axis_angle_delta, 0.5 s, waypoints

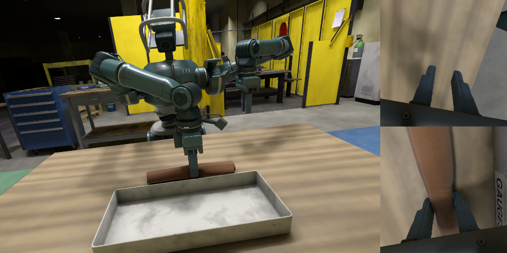R 542 -9 881, 1 0 -100, 100 -7 1, 29. L 364 238 983, 0 0 -100, -99 10 0, 25. Base. Camera 1004 -79 1172, -93 14 -33, 18 98 -9

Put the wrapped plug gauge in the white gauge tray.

right position: 0.7 -0.2 3.8; rotation: -0.03 -1.00 0.01 3.1; gripper: 0.0
base: 0.0 0.0 0.0
